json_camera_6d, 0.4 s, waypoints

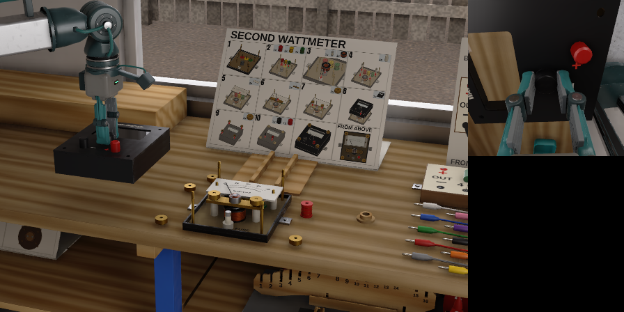R -254 -45 1564, 0 93 37, -30 35 -89, 26. Base. Camera 702, 1 -93 -38
{"arm": {"position": [-0.254, -0.045, 1.564], "rotation": [0.953, 0.112, -0.281, -0.303, 0.353, -0.885], "gripper": 0.026}, "base": [0.000, 0.000, 0.000]}

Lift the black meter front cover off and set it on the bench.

{"arm": {"position": [-0.307, 0.017, 1.607], "rotation": [0.953, 0.116, -0.279, -0.302, 0.355, -0.885], "gripper": 0.010}, "base": [0.000, 0.000, 0.000]}
